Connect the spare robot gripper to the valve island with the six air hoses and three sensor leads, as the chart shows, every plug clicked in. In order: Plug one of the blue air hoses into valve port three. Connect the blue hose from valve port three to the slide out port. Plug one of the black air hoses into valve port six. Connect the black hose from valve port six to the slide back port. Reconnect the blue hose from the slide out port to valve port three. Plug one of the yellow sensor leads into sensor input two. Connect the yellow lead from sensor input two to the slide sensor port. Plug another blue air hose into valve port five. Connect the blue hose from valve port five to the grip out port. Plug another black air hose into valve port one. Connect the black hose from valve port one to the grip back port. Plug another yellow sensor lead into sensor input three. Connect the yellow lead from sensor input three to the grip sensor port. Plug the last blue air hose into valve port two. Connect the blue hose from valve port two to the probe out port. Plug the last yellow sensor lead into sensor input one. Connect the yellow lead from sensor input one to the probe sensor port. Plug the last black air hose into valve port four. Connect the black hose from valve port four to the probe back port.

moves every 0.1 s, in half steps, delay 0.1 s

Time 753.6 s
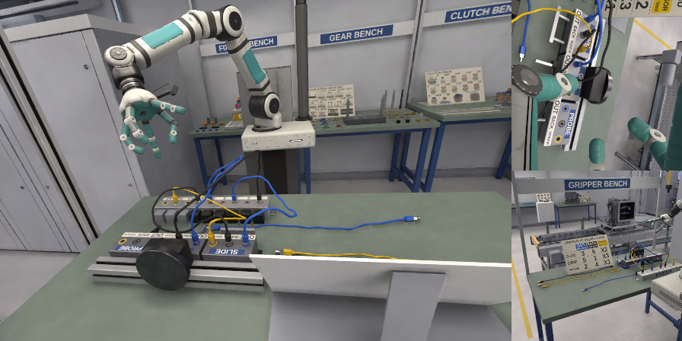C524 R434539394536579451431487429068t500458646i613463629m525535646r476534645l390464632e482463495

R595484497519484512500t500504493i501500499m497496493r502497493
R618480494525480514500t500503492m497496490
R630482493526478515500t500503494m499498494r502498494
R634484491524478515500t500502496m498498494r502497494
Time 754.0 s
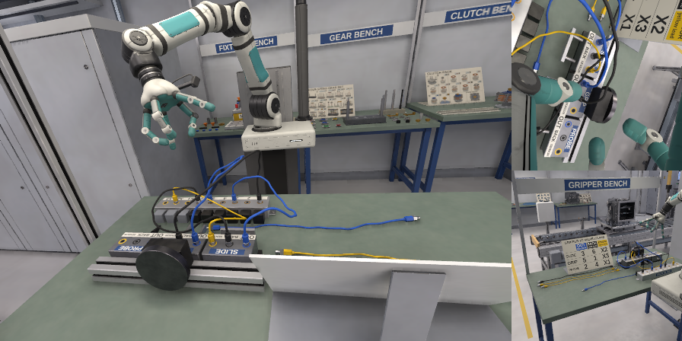C524 R456536393533589467441492419054t500465637i613463629m520528637r479529638l391464632e492461496

R632488487521478516500m498497496r502497495
R633492480516478515500t500501498m497496497r503496497
R632498475511478516500t500502498m497496499r503496499
R632502475506476515500t500503498m498497500
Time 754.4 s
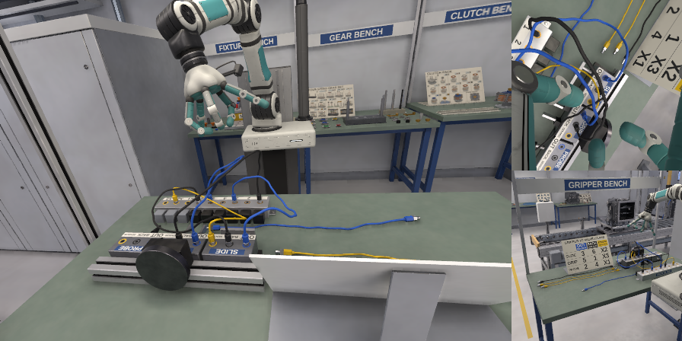C524 R484535389525596485456498410047t500467634i613463629m518524632r482525633l391464632e500460494

R632502475505476514500t500504499m498497500r502497500
R632502472505478514500
R629506469506478512500t500503500r501498500
R624518468506480512500
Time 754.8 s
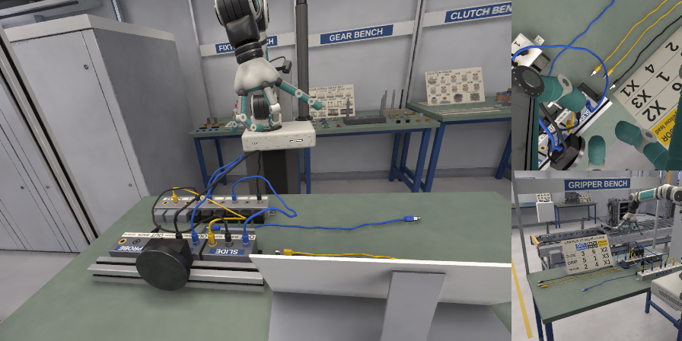C524 R513536383516599493472498404039t500471633i613463629m515521632r484522633l390464632e508463487

R617530468504482511500t500504500m499499500r501499500
R607550465504488511500t500503499i498501501m499498499r501498499
R595568464503494510500t500501500i499500500m500499500r501499500
R586584462501496508500t500501500
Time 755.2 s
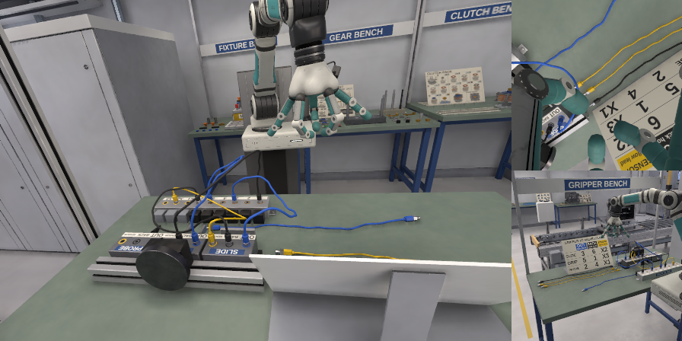C524 R537545375507600499483501401034t500475632i612464630m515520632r485520632l390464632e517470474

R578590464498498509500t500503498i499500501m498498499r502498498l499500499
R559598469500498507500t500499500i501500500m500501500r500500501l497499497
R541602476499498504500t500502499i500500501m499499499r501498499l498499498
R518608483t500500501i501500500m500500501r500500501l496499496
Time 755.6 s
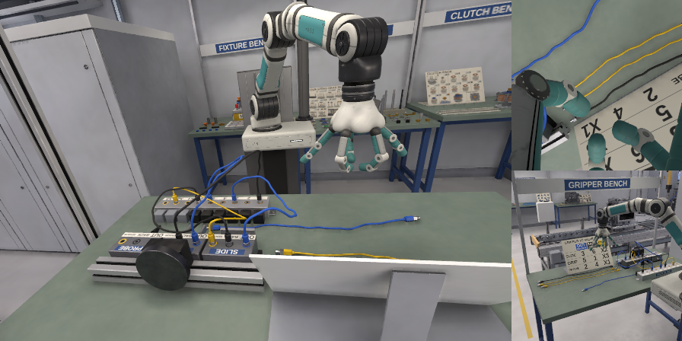C524 R553565367500600501485501401032t500475631i613463629m514519632r486519632l391465633e526481462

R502610487t500501500i499500501m500499500r501499499l497499497
R493612490t500504498i497501503m498497498r503497498l499500499
R490612493t500500501i500500499m500500501r500500501l497499497
R492604494t500502499i500501500m498498499r501498499l498499498
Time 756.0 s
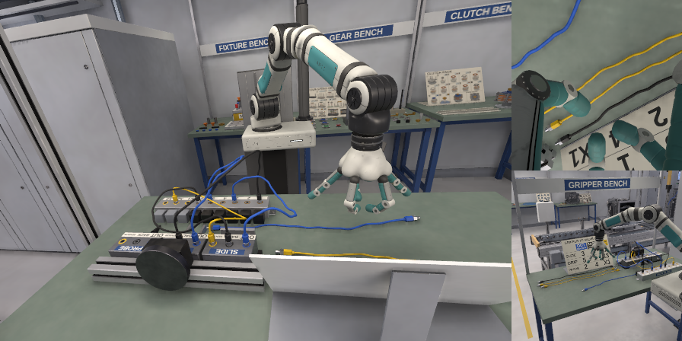C524 R554590364500600500485500401028t500478631i611464631m513518631r488517631l391465633e528490454

R494588495t500499502i503499497m500501502r499501502l496499496
R495562496i502499498r499501501
R496538499i504499496
R497518500i503499497
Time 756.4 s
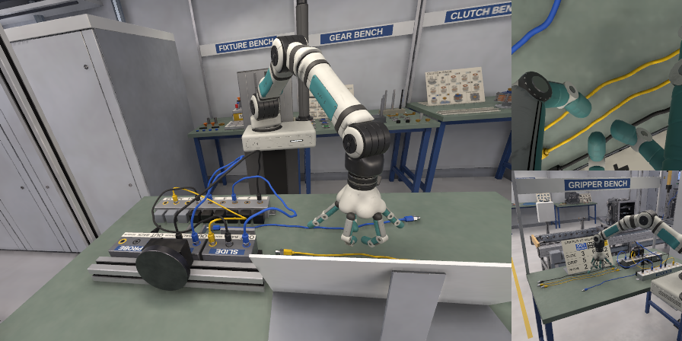C524 R553607362500600500485500401029t500477633i610464632m513518633r487518632l391465633e528497450

R499504502
Ri504499496
Ri503499497
hold
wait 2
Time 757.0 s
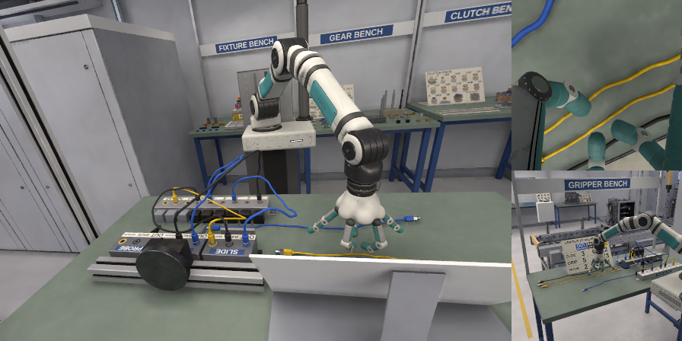C524 R553609362500600500485500401030t500477633i611464631m513519633r487518633l391465633e528498449

R496496502
hold
hold
hold
R499524504500498500500t500504500i501499498m498497500r502497500
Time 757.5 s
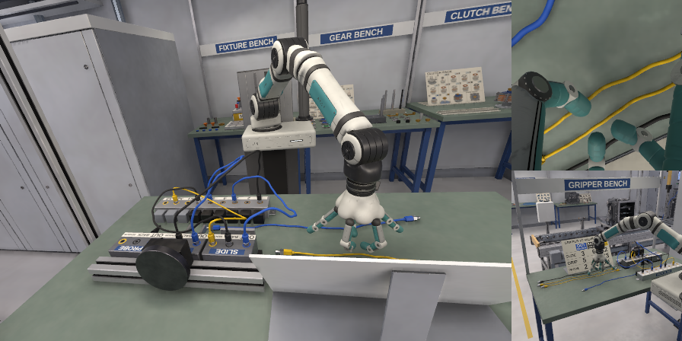C524 R552608362500600500485500401030t500477633i611464631m513519633r487518633l391465633e528498450

R499550504t500502499m499498499r501499499
R499554504500498500500t500504497i499500500m498496497r503497497l498499498
R499540502t500502500i503499497m499498500r501498500l496498496
R498526503t500502499i504499497m499498499r501498499l497499497
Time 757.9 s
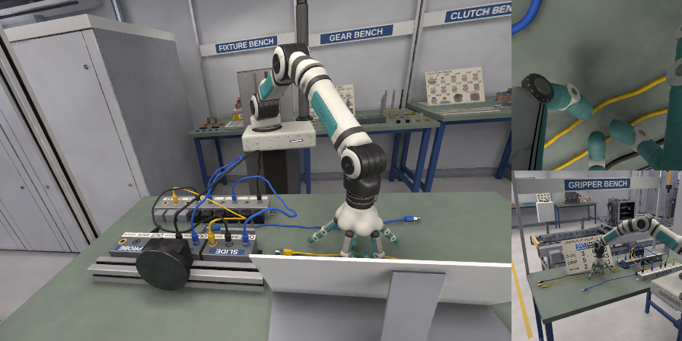C524 R553619363500600500486500401022t500481631i608465634m511515631r489516631l391465633e529503447

R498514503t500504498i502500499m497497498r502497498l500500499
Rt500499501i504499496m500500501r500501501l496499497
Rt500501500i501500499m499499500r501499500l498499498
Rt500498502i499500500m501501502r499501502l499500499
Rt500500501i503499497m500500501l497499497
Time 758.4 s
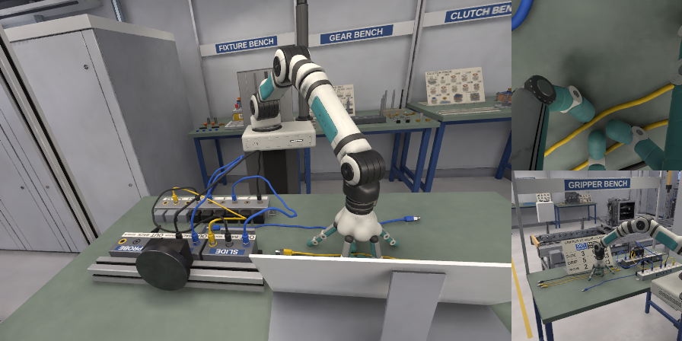C524 R553620363500600500486500401019t500483632i609465633m510514632r490515632l391465632e529504446

Rt500503501m498497501r502497501
Rt500504501
R498502503t500504501m498497501r502497501
Rt500504501m498497501r502497501
Rt500504501m497496501r503497501
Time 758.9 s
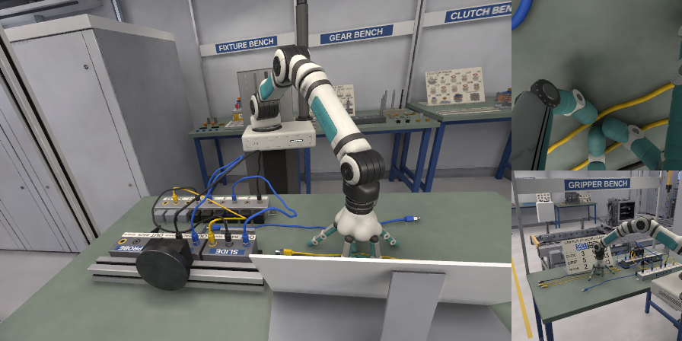C524 R552620363500600500486500401010t500488632i610464631m507510632r492511632l390464632e529503446

Rt500505500m497496500r503496500
Rt500505500m497496500r503496500
Rt500505500m496496501r503496500
Rt500501500m496495502r504495501
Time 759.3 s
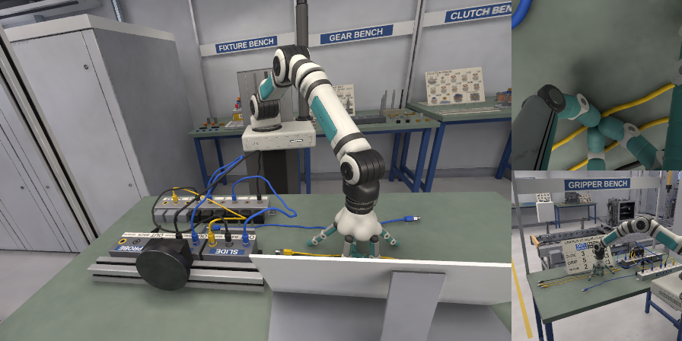C524 R552620362500600499486499401003t500492634i611464631m506507634r493508634l390464632e529503446

Rt500500499m499500499r505494501
Rt500502498m498498498r503497498
Rt500507495i501500499m496496496r503497495l498499498
Rt500510493i498500501m494493494r505496493l501500501
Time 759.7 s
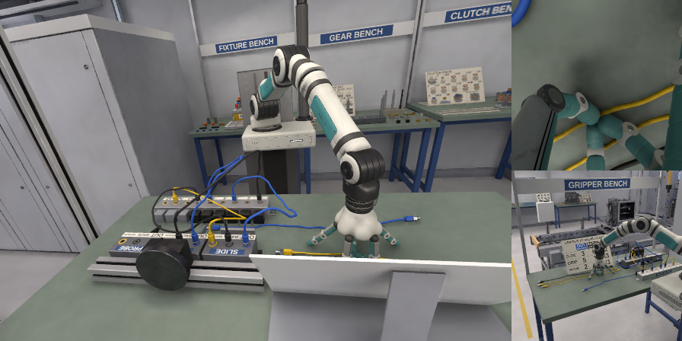C524 R552620362500600499486499401001t500491634i610464632m506506634r494506634l390464632e529503446

Rt500511492i495501504m492492493r506493492l504501504
R506506509502498501500i494502504l506502505
R515506514502496501500i495502504l507502505
R532504521500494500500l506502505
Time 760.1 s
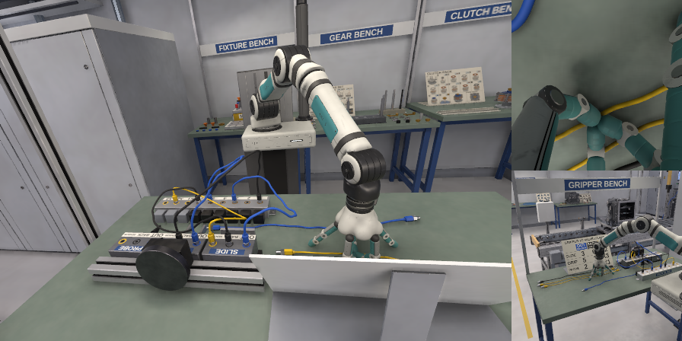C524 R554620363501600500488500401000t500492634i604467637m506506634r494506634l394466635e530503447

R547506528500490500500i496500502l506502505
R559506535500486503500
R565506539500486503500
R565508539500486503500
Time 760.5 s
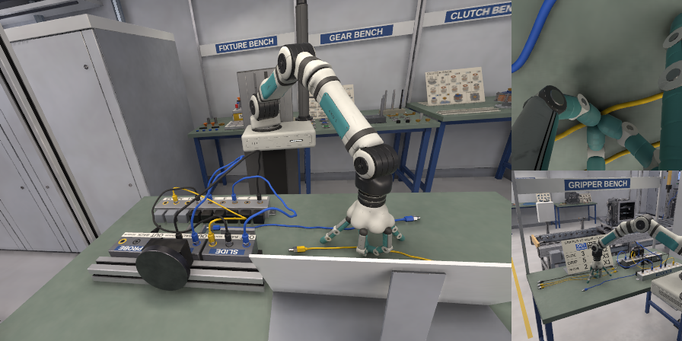C524 R566619369501600501496501400000t500492634i600469640m506506634r494506634l396467637e535502449

R558508536498486503500i500499500
R544508528498490503500
R529510522498494503500
R513508512499496502500
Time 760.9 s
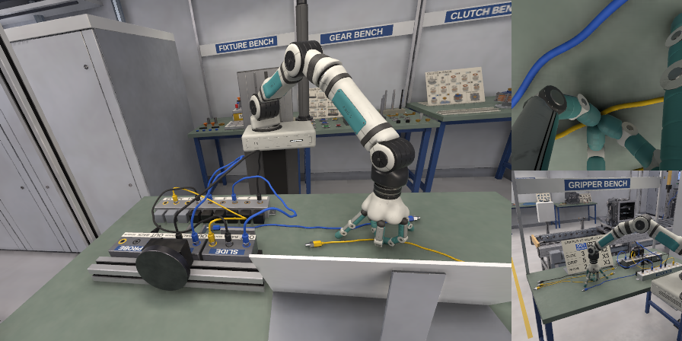C524 R575619374501600500503500400000t500492634i602468639m506506634r494506634l396467637e540501452

hold
hold
R499502504i500498499m493492493r506493493l502500501
R496498505t500508493i504497497m494494494r505495494l500499500
R481490506t500501497m498500497r501500497l492496493
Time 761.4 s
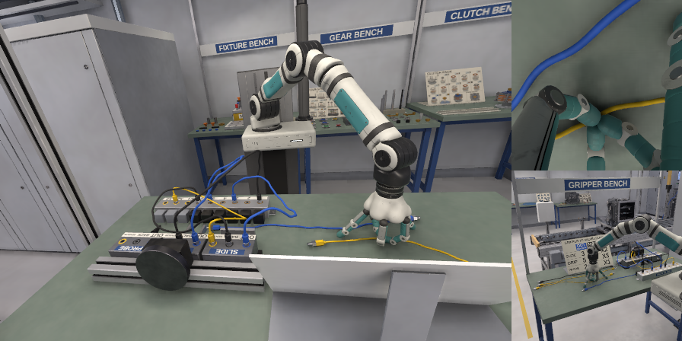C524 R576619374501600500504500400000t500492634i602468639m506506634r494506634l396467637e540500452

R462484504499498502500t500500498i508496494m499500498r501500498l494497495
R439480501t500497498i506498495m501503498r499503499l492497493
R422484501500498500500t500493499m503507499r497507500l496499496
R412488501t500489500i506498495m505509499r495508500l497499497
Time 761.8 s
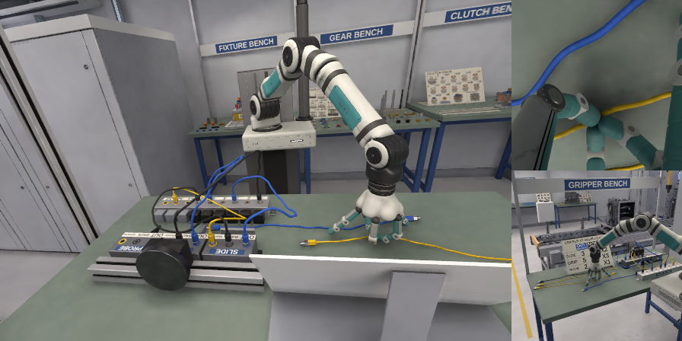C524 R566617375500600500505500400005t500490632i608465634m507508633r493508633l389464631e534495453

R409492501t500489500m506509500r494509500l498499498
R409494501t500491500m506508500r494508500l496499497
R412494501l497499497
R419494501l499500499
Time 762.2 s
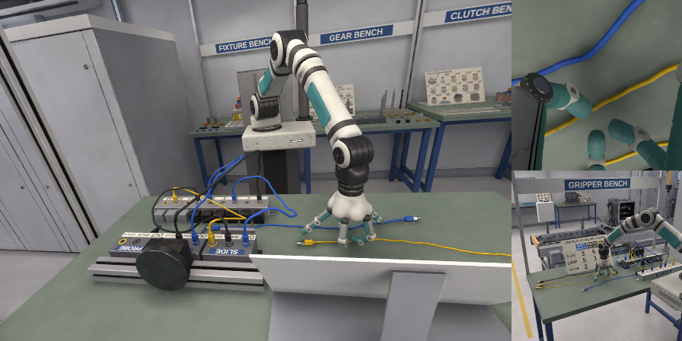C524 R547615374500600500505500400029t500477632i612464630m513518632r487518632l388464630e525491453

R429494501
R449496501
R468498503
R483498502
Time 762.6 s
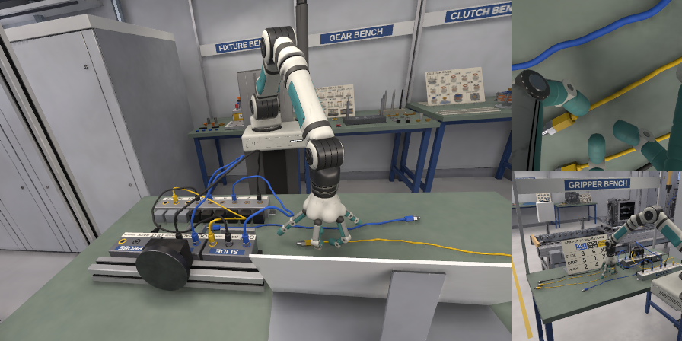C524 R534615374500600500505500400033t500475632i612464629m515520632r485520632l387463629e520489454

hold
hold
hold
hold
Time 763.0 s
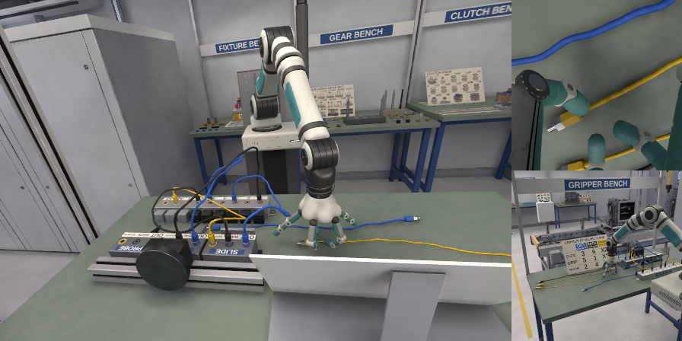C524 R533615374500600500505500400034t500475632i613464629m515520632r485520632l387463629e520489454

hold
hold
hold
R489502504500504500500
R477506508500510500500t500503499i499500501m499498499r502498499l502501502
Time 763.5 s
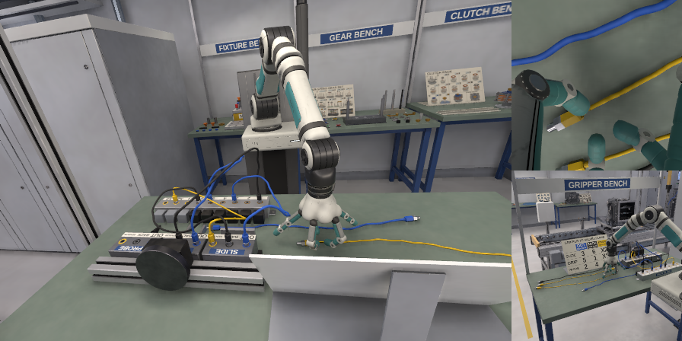C524 R531615375500600500503500400033t500476632i613463629m515520632r485520632l387464629e519489454

R466512509498514499500t500501500i500500499m499499500r501499500l500499500
R463516509498514499500t500501500m499499500l500499500
R475518506500510500500t500504498i498501502m498497498r502497498l503501502
R489516504t500500501i502499498m500499500r500499500l500501500
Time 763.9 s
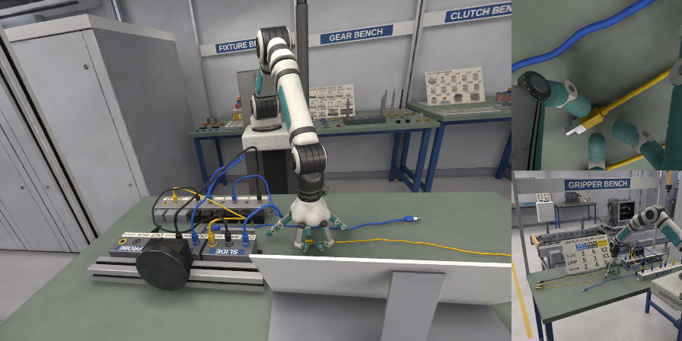C524 R526619376500600500495500400029t500478632i609465632m513518632r487518632l389463630e516489453

R498510503t500502499i502499498m499498499r502498499l501501501
Rt500498501i504499496m500501501r499501501l497499497
Rm500501501
Rr499501501l497499498
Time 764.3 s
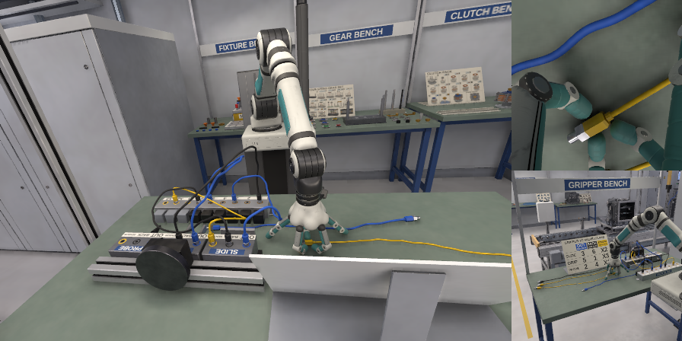C524 R526620376500600500495500400028t500478632i610464632m513518632r487518632l388464629e517490452

Ri504499496
Ri503499497
hold
Rt500501500m499499500r501499500
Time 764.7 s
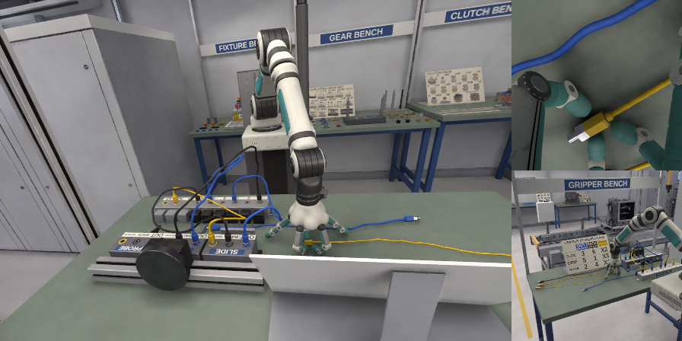C524 R526620376500600500495500400029t500477632i611464631m513518632r487518632l387464629e517490452

R497498500500502500500t500505500m498496500r503496500l500500499
hold
Rt500504500m497496500r503496500
Rt500504500m497496500r503496500
Rt500504500m497496500r503496500
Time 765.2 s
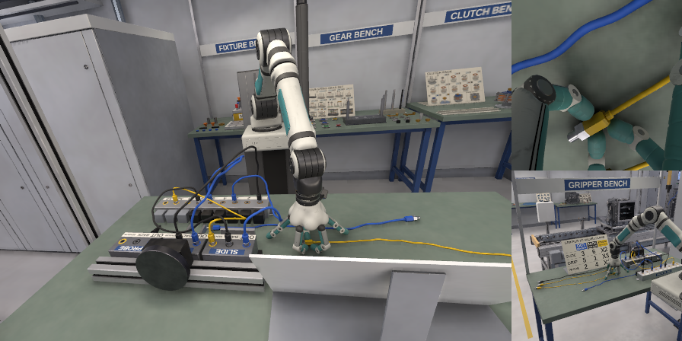C524 R526620376500600500494500400019t500482632i611464631m510514632r490514633l391465633e516490452

Rt500499500i502499498m499500500r500499500
Rt500504498i501499499m498497498r502497498l497499497
Rt500507495i498500502m496494495r504494495l500499500
Rt500509494i495502505m495493494r505493494l503501503
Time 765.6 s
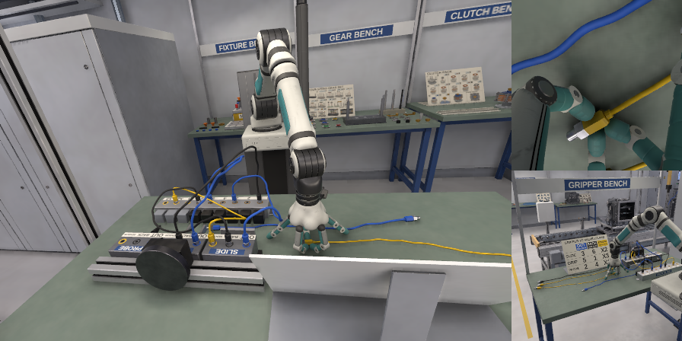C524 R526620376500600500494500400015t500484632i611464631m509513632r491513633l392465633e516490452

Ri493503506l505502504
Ri493503506l506502505
Ri494502505r504494496l506502505
Ri494502504m497494496l506502505
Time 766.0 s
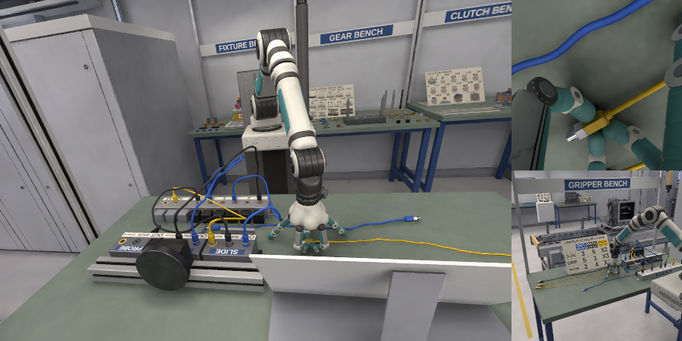C524 R526620376500600501494501400013t500484632i606466636m508512631r492511631l394466636e516490452

hold
hold
R500496503i494502504
R506490502
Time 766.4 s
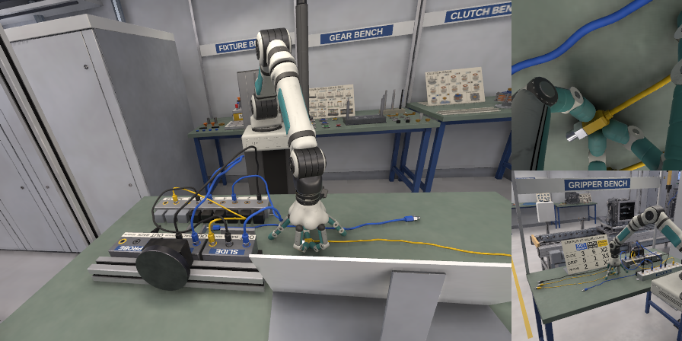C524 R526619376500600501494501400013t500484633i603467637m508511631r492511631l397467638e517490452

R518480503498504499500i494502504
R530474507498508499500i493502504
R545472517498510499500i493502504
R558476529500512500500
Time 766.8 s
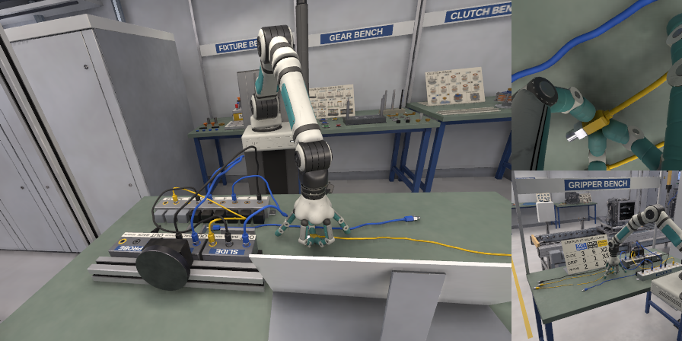C524 R532615377500600500489500401013t500484633i595469642m508511631r492511631l401468641e519487455

R559482545500510500500i495502503
R554488558500508500500
R541492571500504497500
R527494581499502494500
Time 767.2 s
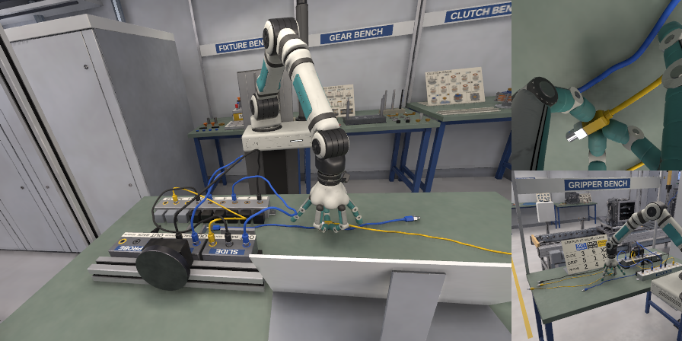C524 R544613389500600500483500401013t500484633i591471645m508511631r493511631l401468641e524481462

R513494585498500489500
R502492587500500487500
R488492589498500486500
R478490586498500486500
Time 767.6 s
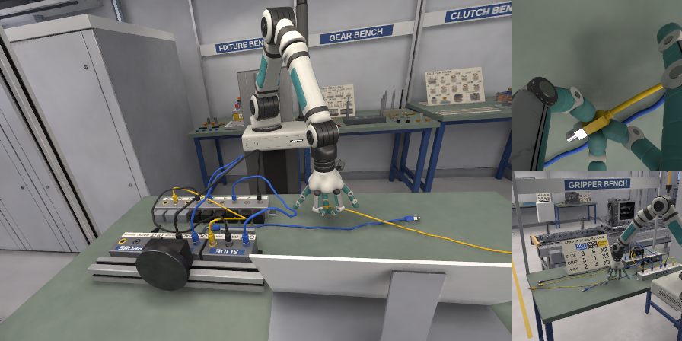C524 R545612407509600498483500401013t500484633i590471645m508511631r493511631l401468641e522472473

R467488583499500484500
R458488579499500484500
R447488570498500486500
R440488560498498489500
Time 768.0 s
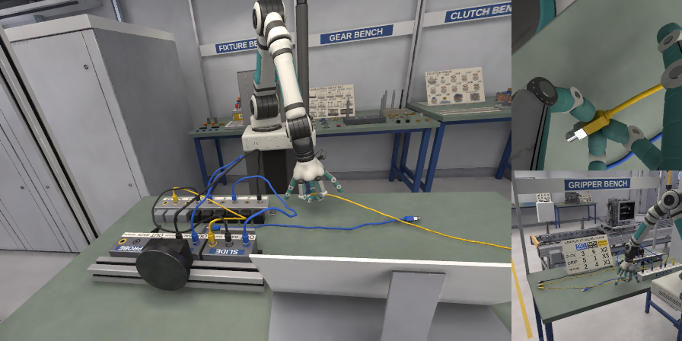C524 R537609424519598496483500402013t500484633i590471645m508511631r493511631l401468641e515464484

R433492545499498492500
R431494528501500496500
R434498508
R442500491500500500500
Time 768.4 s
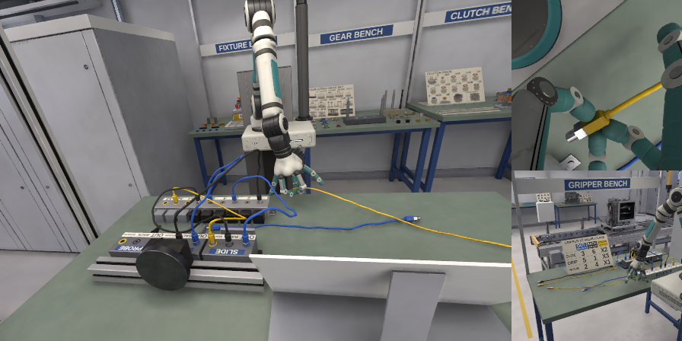C524 R523608430524597496483500401013t500484633i590471645m508511631r493511631l401468641e508462488

R451502478
R462504474
R473502479
R484500488500500500500
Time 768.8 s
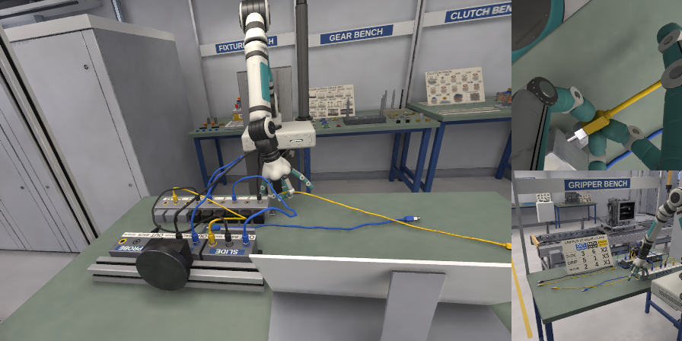C524 R515609425524597496483500401013t500484633i590471645m508511631r493511631l401468641e505464485

R491498496
hold
R499498502
hold
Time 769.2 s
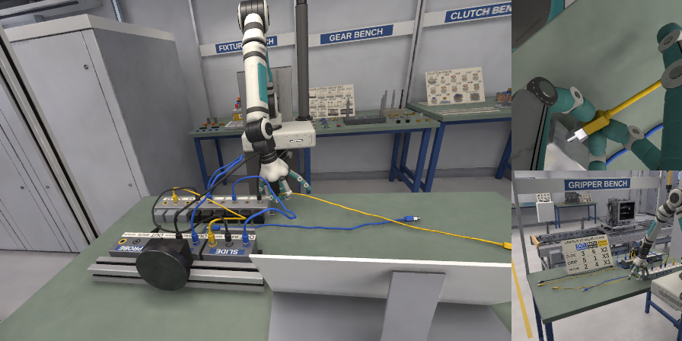C524 R514609424524597496483500401013t500484633i590471645m508511631r493511631l401468641e504464484

hold
hold
R494508505t500511492m495493495r504493495
R488516509r505492494
R481512508
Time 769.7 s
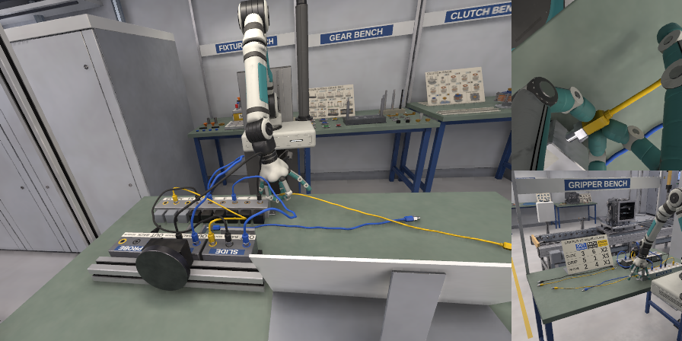C524 R514610425524597496483500401012t500484633i590471645m507511631r493511631l401468641e504465483

R477504508m495492494
R480498503
R488494499
R491492496
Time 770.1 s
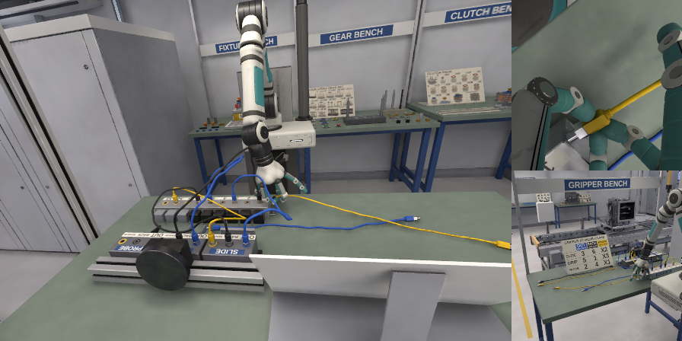C524 R511611425524597496484500401011t500484633i590471645m507511631r494511630l401468641e503465482

R490488497
R490486497
R490486497t500512491r502493496
R491490498
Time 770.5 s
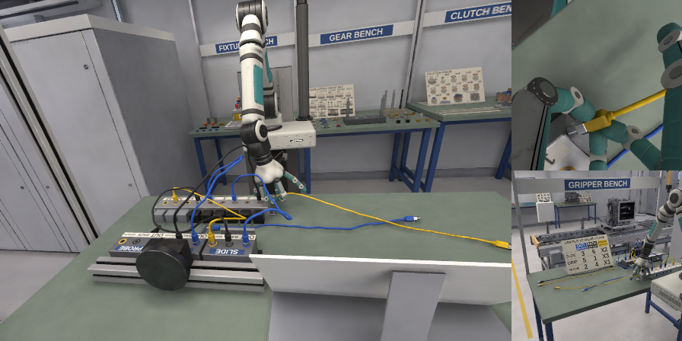C524 R510610425524597496483500401011t500484633i590471645m507510631r494510631l401468641e502464484

hold
hold
hold
hold
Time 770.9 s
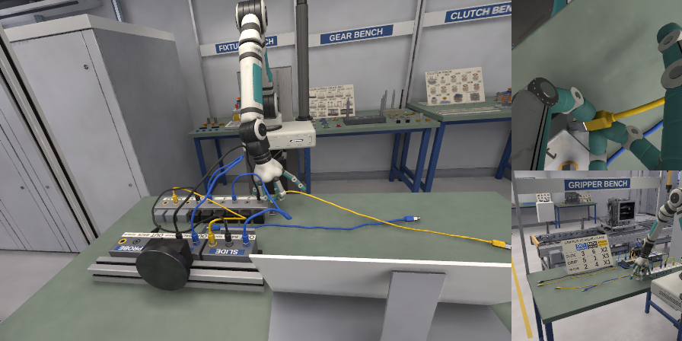C524 R509609425524597496483500401011t500484633i590471645m507511631r494510631l401468641e502464484

hold
R492496497
R492494494
R491492496
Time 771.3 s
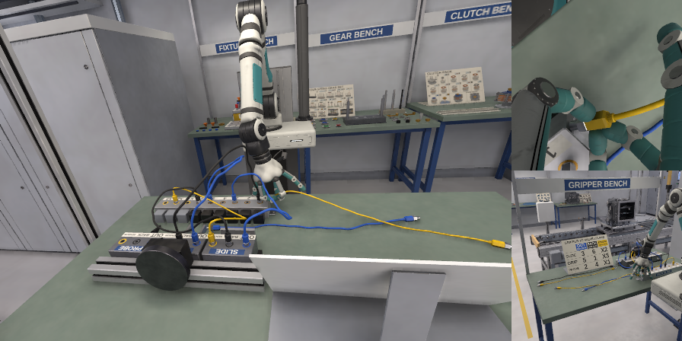C524 R509609424524597496483500401011t500484633i590471645m507511631r494510631l401468641e502464484

R490490497
hold
hold
hold
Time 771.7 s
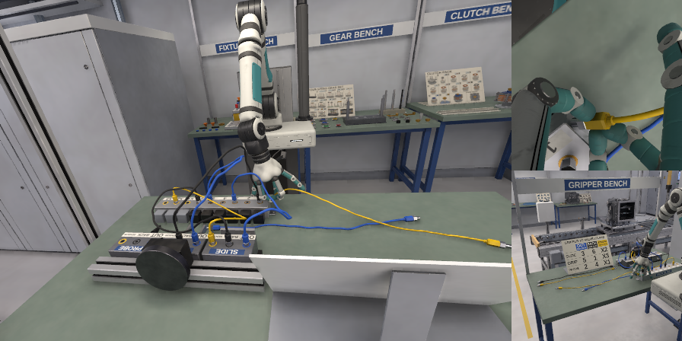C524 R508608424524597496483500401011t500484633i590471645m507511631r494510631l401468641e502464484

hold
R491492496
R486490492
R483488492t500512490m497492494r501492495
R485490496
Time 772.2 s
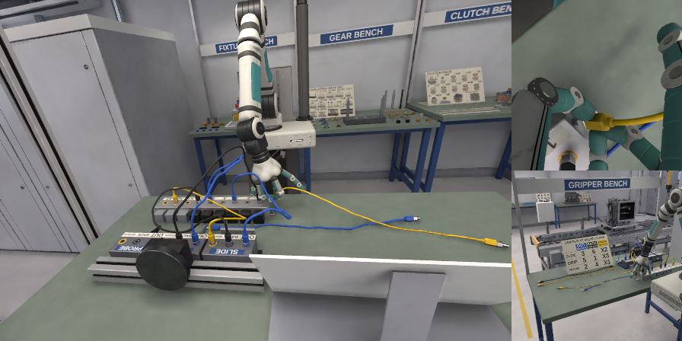C524 R507607423524597496483500401011t500484634i590471645m507510631r494510631l401468641e502464484

hold
R491496498
hold
hold
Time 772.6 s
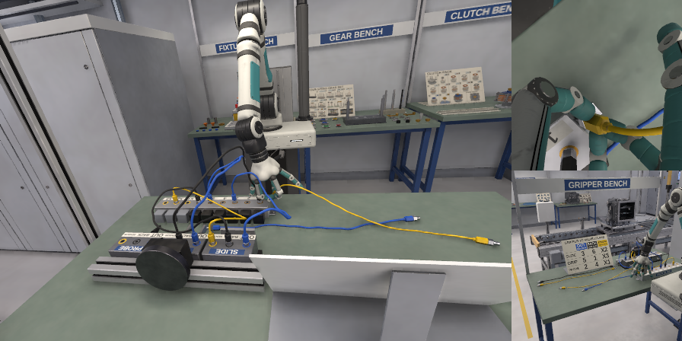C524 R507607423524597496483500401011t500484634i590471645m507510631r494510631l401468641e502464485

hold
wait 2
Rt500513489r500492496
hold
hold
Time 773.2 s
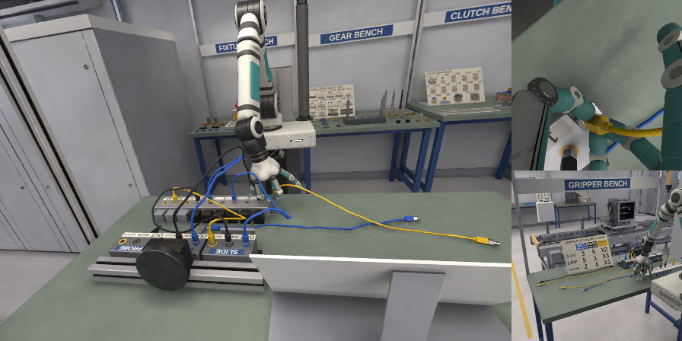C524 R507607423524597496483500401011t500484633i590471645m507510631r494510631l401468641e502464485

R496496499
R500494500
R503492502
R512486514
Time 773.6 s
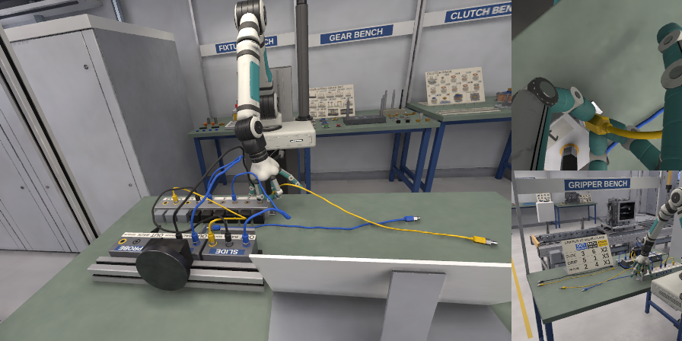C524 R507606423524597496483500401011t500484633i590471645m507510631r494511631l401468641e502463485

R521480528r499491496
R522472544
R518464556
R501456558
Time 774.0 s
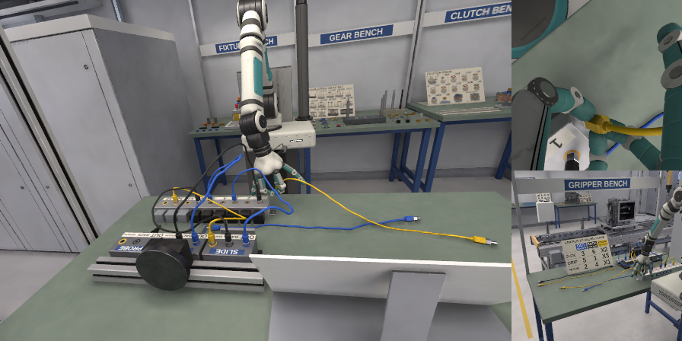C524 R511602429524597496483500401011t500484633i590471645m507510631r494511631l401468641e505459496

R481452556501502498500
R452460547500504497500
R429472537500504497500
R411484528500506497500
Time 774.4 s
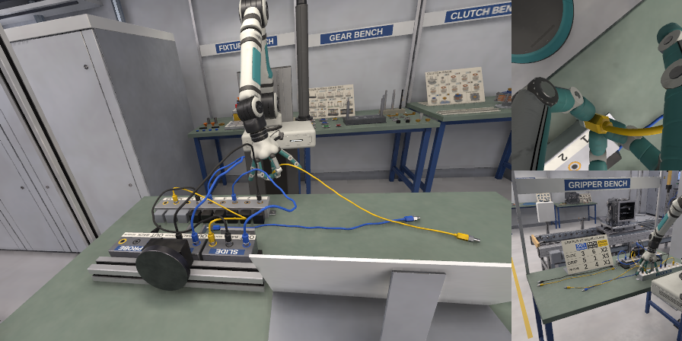C524 R505593440525597494481499402011t500484633i590471645m507510631r494511631l401468641e505456510

R400492520501506496500
R397494517501508496500
R396496519500508497500t500513488m498492494r498491496
R396496519498508496500
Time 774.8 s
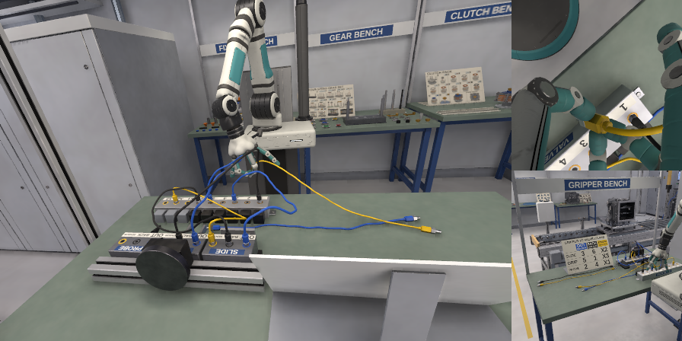C524 R485591445528596493476500403011t500484633i590471645m507510631r494511631l401468641e500456509

R396496519498508496500
R394498518500506497500
R394498518500506497500
R397496517500508497500
